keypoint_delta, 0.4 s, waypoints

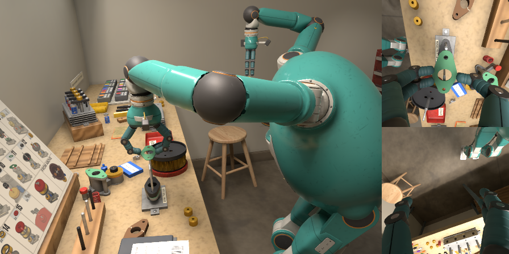R 257 293 1403, 0 100 0, -26 0 -96, 126, tips 0 -75 146, 12 74 147, -12 74 147. L -143 379 770, -2 100 4, -99 -1 -14, 37, tips 0 28 130, 12 -26 130, -12 -27 131. Base. Camera 1374, -2 37 93, 100 6 0

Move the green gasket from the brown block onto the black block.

R500500500 L501510488515501503486500498t500496498i500503499m500503498 B500500500
